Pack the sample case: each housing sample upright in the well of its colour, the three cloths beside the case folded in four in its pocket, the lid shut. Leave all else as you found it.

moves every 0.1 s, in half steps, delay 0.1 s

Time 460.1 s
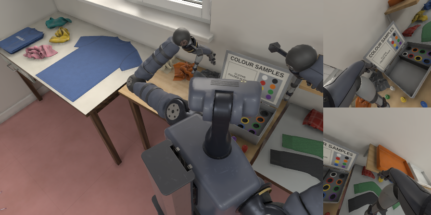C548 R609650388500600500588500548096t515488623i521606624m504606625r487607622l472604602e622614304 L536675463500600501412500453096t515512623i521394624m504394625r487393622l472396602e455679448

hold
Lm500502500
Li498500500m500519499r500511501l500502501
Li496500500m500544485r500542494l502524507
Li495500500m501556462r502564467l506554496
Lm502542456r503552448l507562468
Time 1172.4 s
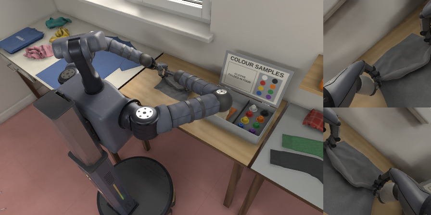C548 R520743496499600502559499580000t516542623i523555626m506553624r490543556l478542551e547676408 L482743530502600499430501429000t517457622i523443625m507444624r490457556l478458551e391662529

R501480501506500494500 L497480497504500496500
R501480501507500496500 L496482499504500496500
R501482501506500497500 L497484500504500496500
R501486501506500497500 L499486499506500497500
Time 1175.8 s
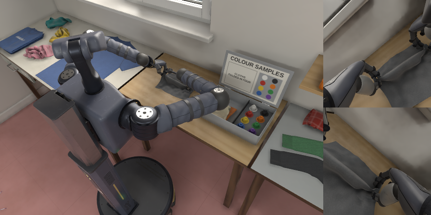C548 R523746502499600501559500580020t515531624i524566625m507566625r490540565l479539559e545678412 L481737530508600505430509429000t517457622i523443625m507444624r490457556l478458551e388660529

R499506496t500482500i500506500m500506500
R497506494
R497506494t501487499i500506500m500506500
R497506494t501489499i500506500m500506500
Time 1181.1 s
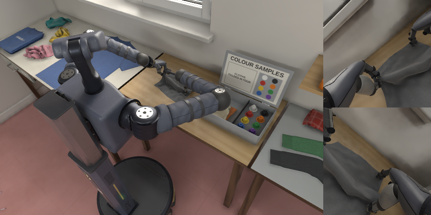C548 R522745500500600502559498581085t515497625i524596626m506598625r490540565l479539559e546677410 L481737530508600505430509429000t517457622i523443625m507444624r490457556l478458551e388660529

R496500493t500503500i500497500r500500501l500500501
R494500494t500501499i500497500m500495500
R494500494t500502499i500497500m500495500r500500501
R496500496t500501499m500495500
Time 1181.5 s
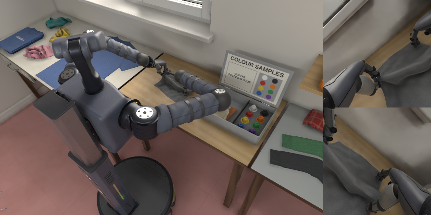C548 R521745499500600502559498580078t515500625i524593626m506594625r490540566l479539560e546677409 L481737530508600505430509429000t517457622i523443625m507444624r490457556l478458551e388660529

R496500496t500506500i500497500m500495500
R496500496t500503500i500497500m500495500
R496500493t500504500i500493500m500495500
R496500493t500503500i500497500m500495500
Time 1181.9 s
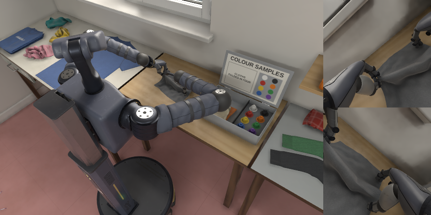C548 R520745498500600502559498581068t515505625i524589626m506587625r490540566l479539560e546678409 L481737530508600505430509429000t517457622i523443625m507444624r490457556l478458551e388660529

R494500494t500507500i500494500m500495500
R496500496t500504500m500495500
R496500496t500507500i500493500m500495500
R496498496t500503500m500495500
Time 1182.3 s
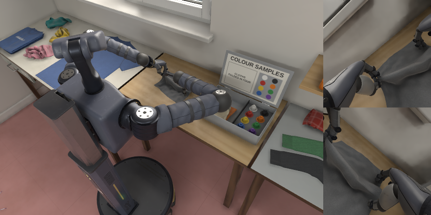C548 R519745497500600502559498581056t515510625i523582626m506581625r490540566l479539560e546678409 L481737530508600505430509429000t517457622i523443625m507444624r490457556l478458551e388660529

R496498496t500504500i500495500m500496500
R497500497496500501500t500504500
R499504499493500504500t500500499
R500506500493500504500t500506499i500496499m500497499r500500499l500500499
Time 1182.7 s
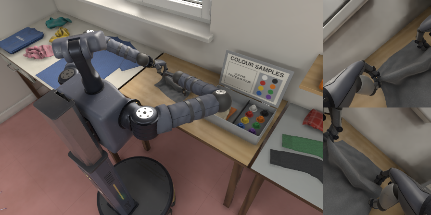C548 R518745496499600501559500581046t515515625i523577626m506577625r490540566l479539560e546678409 L481737530508600505430509429000t517457622i523443625m507444624r490457556l478458551e388660529

R501508501t500502500i500500499m501500500r500500499
R500508500499500501500m500501500r500500501
R500508500i500502500r500500501l501500500
hold
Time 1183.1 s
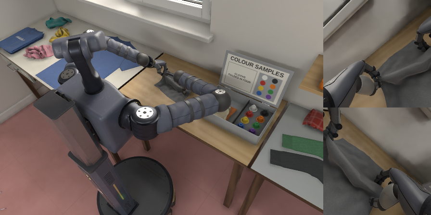C548 R518747496497600498559503580043t515518624i523576625m506575625r490540566l478539559e546678409 L481737530508600505430509429000t517457622i523443625m507444624r490457556l478458551e388660529

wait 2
Rt500503500m500500501r500500499
Rt500509499i500497500m500497500r500500498l500500499
Rt500502500i500500501m500501501r500500499l500500501
R501506501t500507499i500496500m500497500r500500499l500500499
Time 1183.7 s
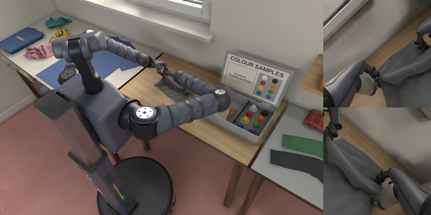C548 R519747496497600498559503580037t515522624i523575625m506574624r490540565l479539559e546678409 L481737530508600505430509429000t517457622i523443625m507444624r490457556l478458551e388660529

Rt501513497i500492499m500493499r500500497l500500498
Rt501516496i500492498m500492498l501500497
Rt500509498i500494499m500495499r500500497
Rt500501500m500498500r500500497l501501498
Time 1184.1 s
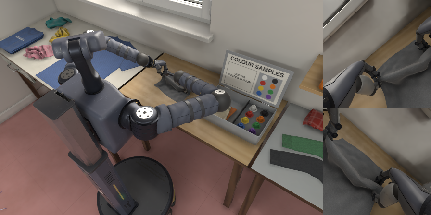C548 R519747497497600498559503580017t516535621i523568624m506567623r490540563l479539557e546678409 L481737530508600505430509429000t517457622i523443625m507444624r490457556l478458551e388660529

R501502499t499496502i500500501m500500501l500500498
Rr500500497l500500498
R503504500t500497501m500500501r500501498l500500498
Ri500500501l500501499
R501504501m500500501r500502500
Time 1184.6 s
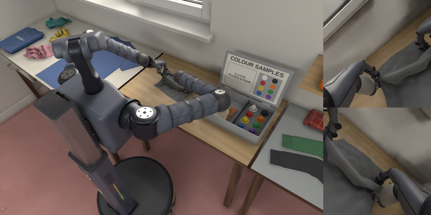C548 R519747497497600498559503581019t515532623i523566624m506566624r490540559l479540554e546678409 L481737530508600505430509429000t517457622i523443625m507444624r490457556l478458551e388660529

Rt500501500i500500501m500499500l500501501
R503504500t500506499i500497500m500497500
R503504500t501513497i500494499m500494499r499500499l500501499
R503504500t501516495i499492498m500492498r499501498l500501498e500494503
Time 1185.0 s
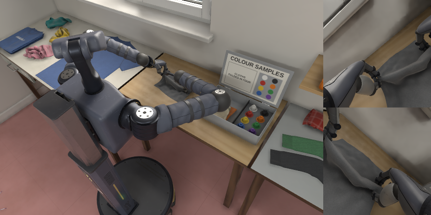C548 R519747497497600498559503580011t516537622i523563625m506563624r490542559l478541554e546678410 L481737530508600505430509429000t517457622i523443625m507444624r490457556l478458551e388660529

R501504501t501512496
Rt500503499r500501498l500500498
Rt500498501i500500501m500500501r500501498
Rt500496502m500501501l500500499
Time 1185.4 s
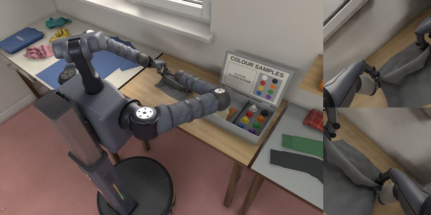C548 R519747497497600498559503580000t516544620i523559624m506558623r490543557l478541552e546678410 L481737530508600505430509429000t517457622i523443625m507444624r490457556l478458551e388660529

hold
Rt499497502i501501501m500501501
Rt499497502r500499502l501500501
Rt499497501i501502501m500501501r500499503l501499502
R500504500t500498501r500498504l501499503
Rm500500501r500499504l501499503
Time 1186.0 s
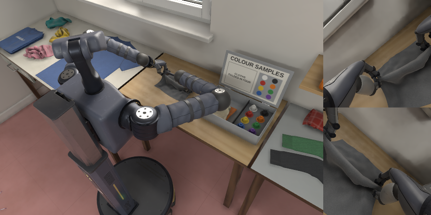C548 R519747498497600498559503580005t515538623i523558625m506559624r490542558l478541552e546677410 L481737530508600505430509429000t517457622i523443625m507444624r490457556l478458551e388660529

Rt500499501l500499503
Rm500501501r500499503l500499503
Rt500501500i500501501m500500501
R500504500t501507497i500497499m500497499
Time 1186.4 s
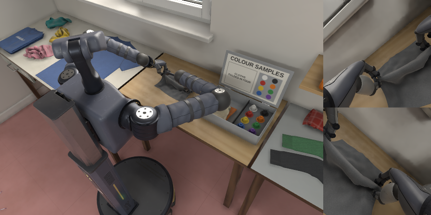C548 R520747498497600498559503580006t515537624i523558625m506558624r490541562l478539557e546677410 L481737530508600505430509429000t517457622i523443625m507444624r490457556l478458551e388660529

Rt501515495i499493498m500493498r500501498l501501498
Rt502518493i499491497m500491496r500500497
R501502499r500500497
Rr500500497l500501498
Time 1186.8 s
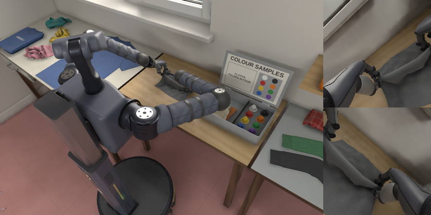C548 R520747498497600498559503580000t516542623i523556624m507555624r490541561l479540555e546677410 L481737530508600505430509429000t517457622i523443625m507444624r490457556l478458551e388660529

Rt502516493i498492497m499493497l500500498
Rr500501497l500501498
Rl500501498
Rr500501498l500501498
hold
R501500499r500501499
R501496499
